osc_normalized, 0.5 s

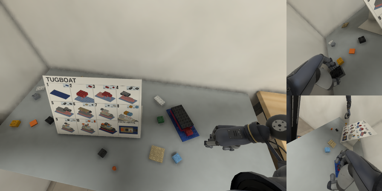R 245 -320 112, 0 -1 -100, 27 96 0, 22, tips 17 21 106, 17 72 107, 6 43 74, -10 40 66, -21 39 59. L 449 649 85, 3 0 -100, -98 21 -3, 26, tips 15 -26 124, 23 -67 125, 6 -67 125, -10 -41 57, -21 -40 52. Base. Camera 124 -10 666, 60 -8 -79, -13 -99 0

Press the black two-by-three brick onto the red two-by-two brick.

[0.000, 0.000, 0.000, 0.000, 0.000, 0.000, 0.53, 0.000, 0.000, 0.000, 0.000, 0.000, 0.000, 0.000, 0.000, 0.000, 0.000, 0.000, 0.000, 0.000, 0.000, 0.000, -0.160, -0.687, 0.163, -0.009, 0.001, -0.196, 0.78, 0.000, 0.000, 0.000, 0.000, 0.000, 0.000, 0.000, 0.000, 0.000, -0.002, -0.007, -0.003, -0.003, -0.008, -0.007, 0.000, 0.000, 0.000]
